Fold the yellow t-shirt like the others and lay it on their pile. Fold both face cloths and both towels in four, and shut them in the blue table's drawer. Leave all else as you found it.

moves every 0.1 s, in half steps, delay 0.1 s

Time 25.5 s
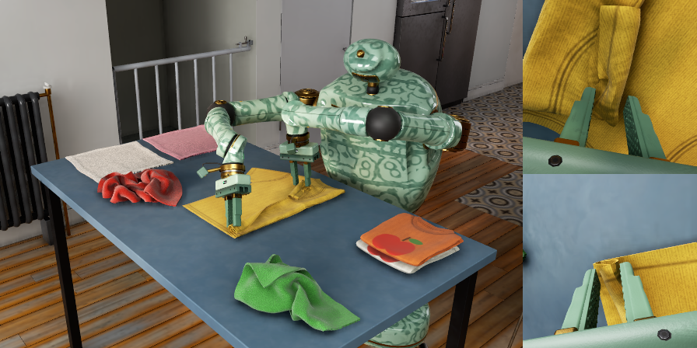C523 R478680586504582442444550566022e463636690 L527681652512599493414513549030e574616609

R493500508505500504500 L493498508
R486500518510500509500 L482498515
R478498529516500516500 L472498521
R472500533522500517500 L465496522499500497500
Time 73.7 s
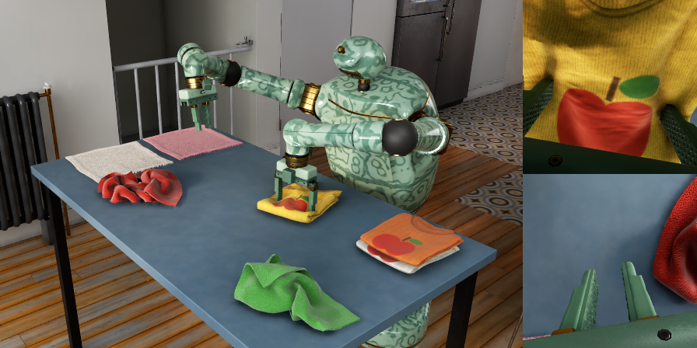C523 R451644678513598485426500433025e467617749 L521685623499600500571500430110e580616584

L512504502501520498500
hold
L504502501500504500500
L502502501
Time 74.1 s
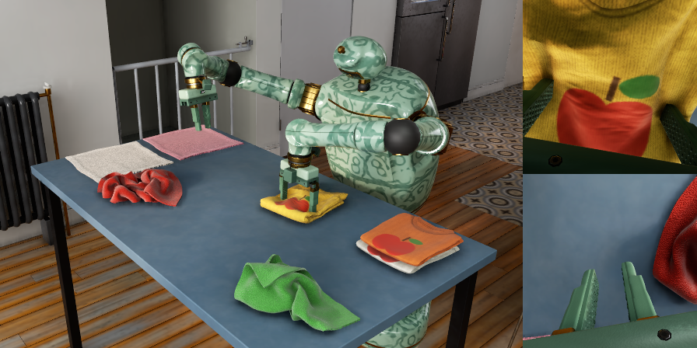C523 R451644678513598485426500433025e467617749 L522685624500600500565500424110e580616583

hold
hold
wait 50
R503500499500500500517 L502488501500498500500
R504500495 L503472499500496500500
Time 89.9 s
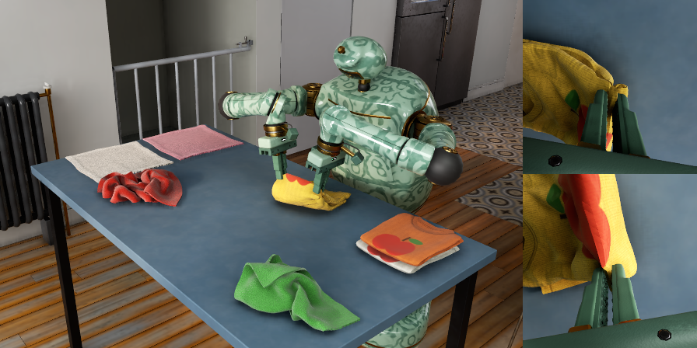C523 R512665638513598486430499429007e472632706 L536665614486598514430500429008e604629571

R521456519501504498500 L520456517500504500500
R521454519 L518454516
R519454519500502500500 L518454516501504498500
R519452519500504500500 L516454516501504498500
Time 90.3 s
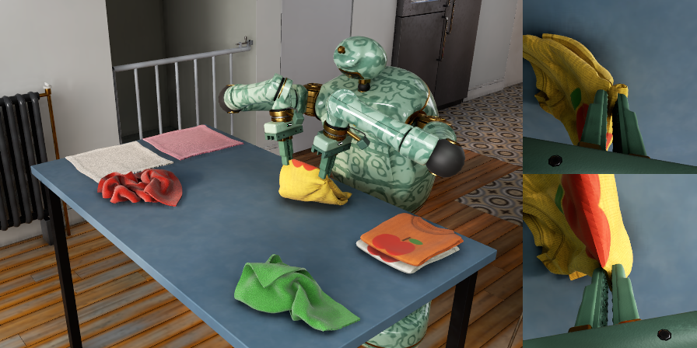C523 R516655642513598486428500431007e472626707 L540656617486598514428500431008e605624572

R518452516 L515452513498504499500
R517452514500502500500 L513452511500504500500
R515450513 L511450510500506500500
R515450511 L512450508500506500500
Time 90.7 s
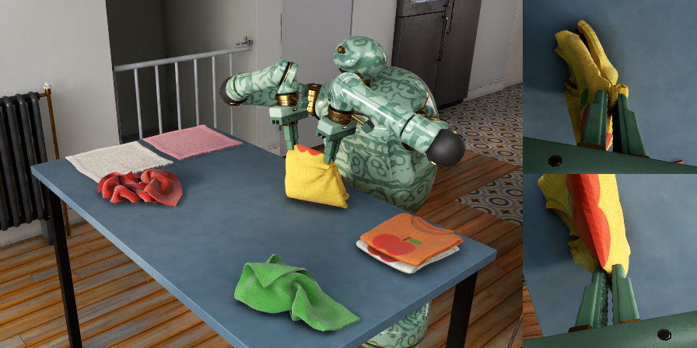C523 R519645645513598486427500432007e474620707 L542645620487598514426500433008e604618573

R513448511500502500500 L510450507500506500500
R513448511 L510450507500506500500
R511448510e511472497 L508448507500506500500
R510450509 L506450506500504500500e506460514
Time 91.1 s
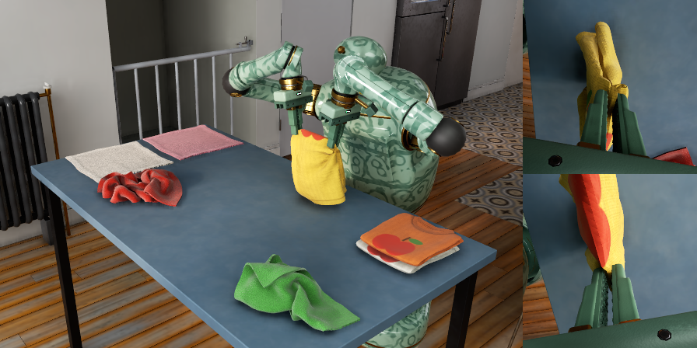C523 R522633647513598485426500433007e476613706 L544634621487598515423500436008e605611575

R506458506 L507458504500504500500e505468512
R505470504500502500500 L505470504
R504484501 L502484501500502500500
L500496500
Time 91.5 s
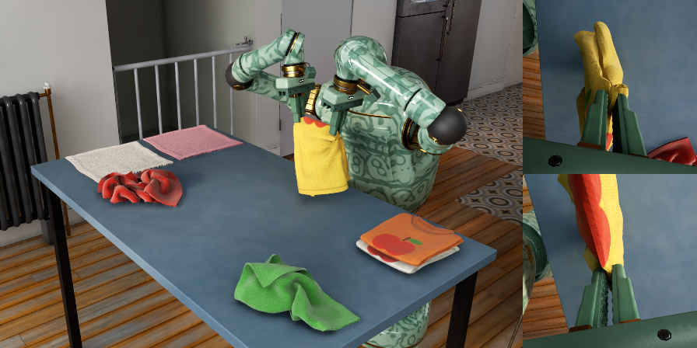C523 R523627648513598485426500433007e478608707 L545628622488598515422500438008e605607577

hold
R501500503
hold
hold
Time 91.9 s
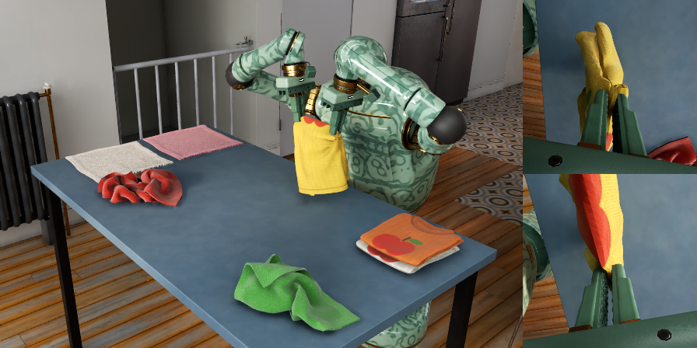C523 R523627648513598486426500433007e478608706 L545628622488598515421500438008e605607577

hold
hold
hold
hold
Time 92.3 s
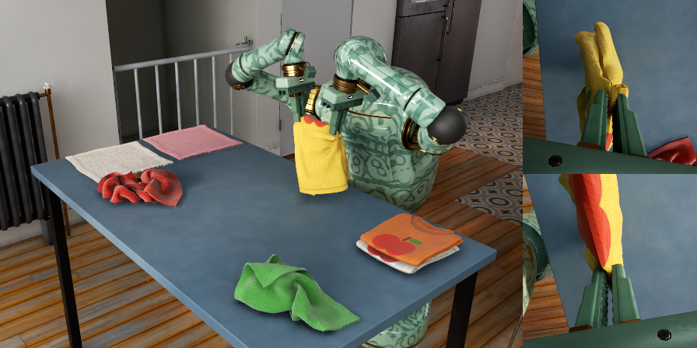C523 R523627648513598486426500433007e478608706 L545628622488598515421500438008e605607577

hold
hold
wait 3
B499504500
B495513500
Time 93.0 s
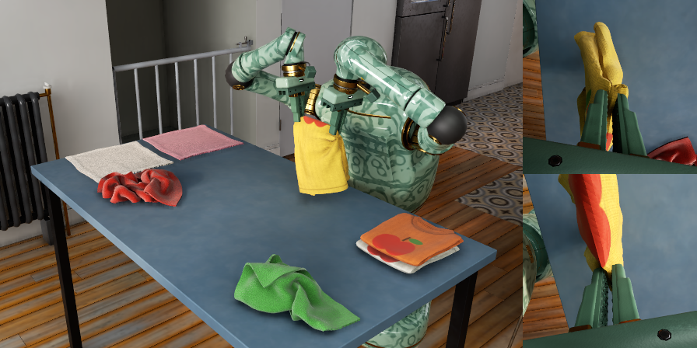C523 R523627648513598485426500433007e478608706 L545628622488598515421500438008e606607577

B490524500
B486534500
B484541500
B483543500
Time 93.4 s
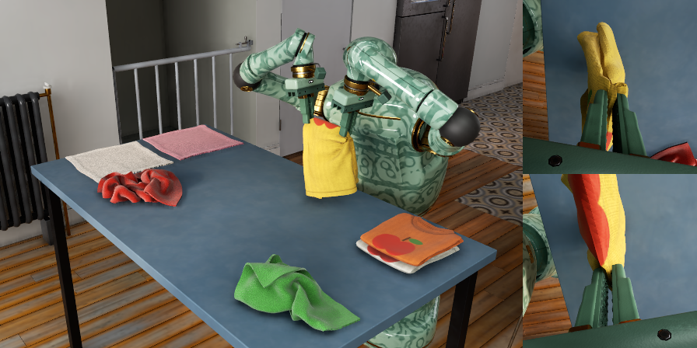C523 R534627642513598485426500433007e491608699 L556628616488598515421500438008e618607570

B484541500
B487535500
B490525500
B495513500
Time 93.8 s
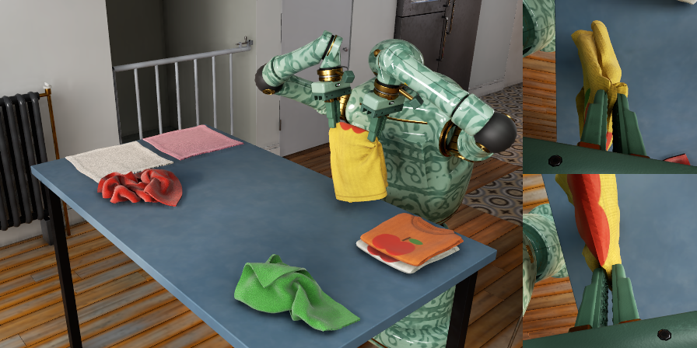C523 R550627633512598486426500433007e505608692 L572628607487598515421500438008e632607562

hold
B500500500
B499501500
B499503500
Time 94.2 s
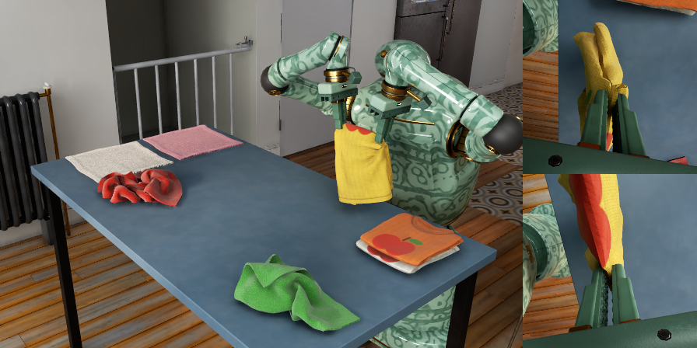C523 R551627633513598486426500433007e506608691 L573628606488598515421500438008e633607562

B499504500
B498504500
B498505500
B498506500
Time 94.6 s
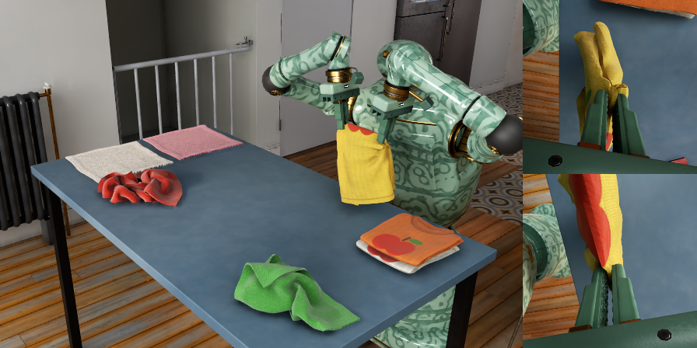C523 R553627632513598486426500433007e508608690 L575628605488598515421500438008e635607561

B497507500
B497507500
B497508500
B497509500
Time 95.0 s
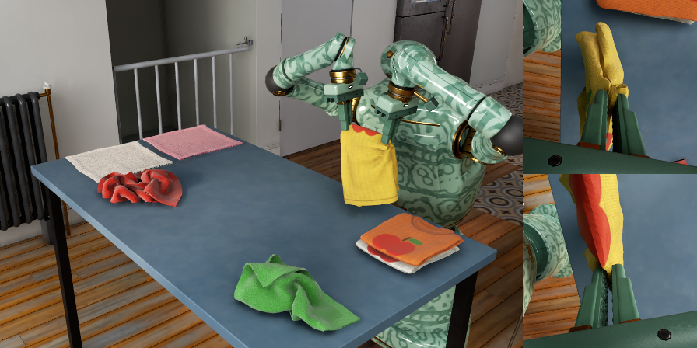C523 R556627630513598486426500433007e511608688 L578628604488598515421500438008e638607559

B496509500
B496509500
B496509500
B496510500
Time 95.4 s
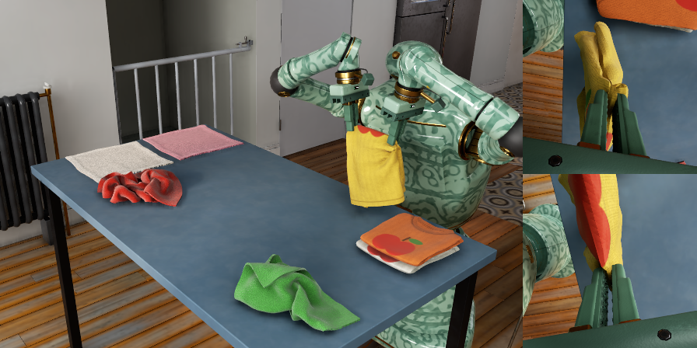C523 R559627628513598485426500433007e515608686 L581628602488598515421500438008e642607557

B496510500
B496510500
B496510500
B496510500
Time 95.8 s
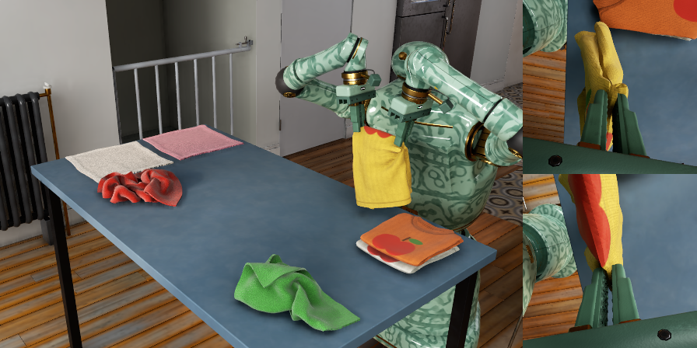C523 R563627626513598486426500433007e519608684 L585628600488598515421500438008e646607555

B496510500
B497510500
B497510500
B496509500
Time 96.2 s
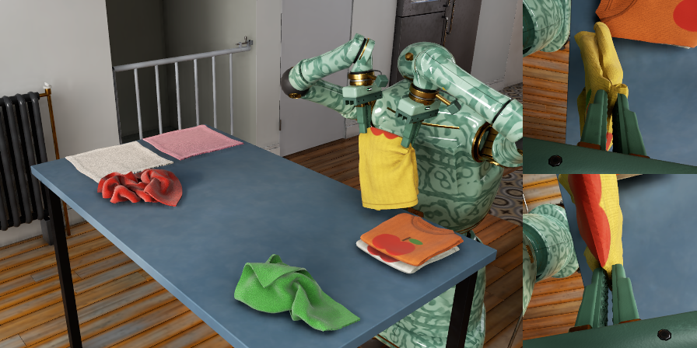C523 R567627624513598485426500433007e523608682 L589628597488598515421500438008e650607553

B496508500
B497508500
B497508500
B497507500
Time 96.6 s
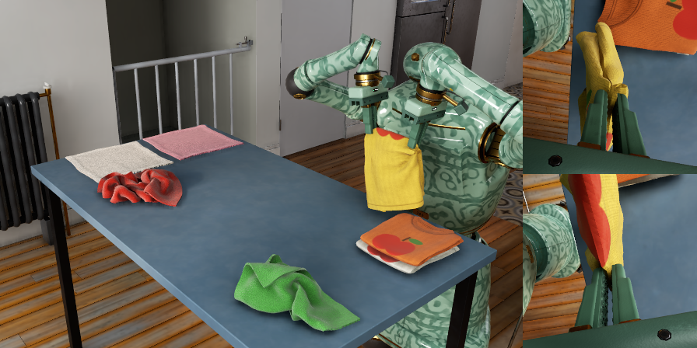C523 R571627622513598485426500433007e525608681 L593628596488598515421500438008e653607551

B498506501
B498506500
B498505500
B498504500
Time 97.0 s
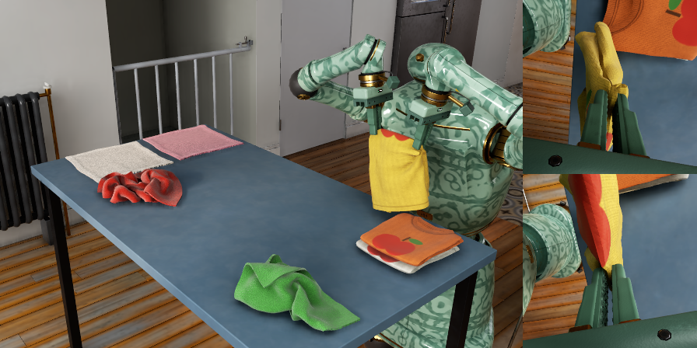C523 R573627620513598486426500433007e528608679 L595628594488598515421500438008e656607550

B499503500
B499502500
hold
B500501500
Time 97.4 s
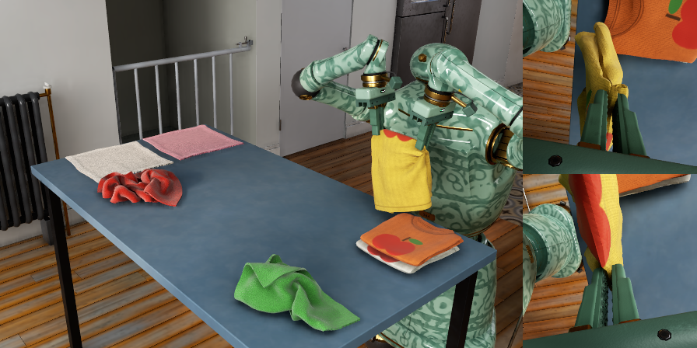C523 R574627620513598486426500433007e529608678 L597628593488598515421500438008e657607549

hold
hold
hold
hold
